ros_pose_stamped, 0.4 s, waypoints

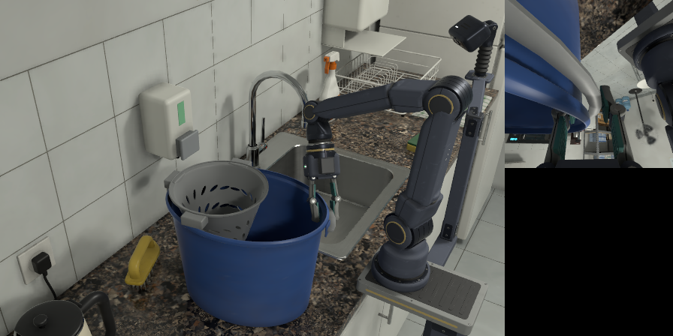R 274 81 1146, -34 39 -86, -72 -70 -3, 31. Camera -133 991 1877, 47 -71 -53, -84 -55 -1
pose: {position: {x: 0.2740, y: 0.0814, z: 1.1456}, orientation: {x: -0.889, y: 0.372, z: 0.240, w: 0.118}}
gripper: {position: 0.0306}

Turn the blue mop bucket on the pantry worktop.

pose: {position: {x: 0.2833, y: 0.0596, z: 1.1446}, orientation: {x: -0.908, y: 0.330, z: 0.242, w: 0.088}}
gripper: {position: 0.0007}
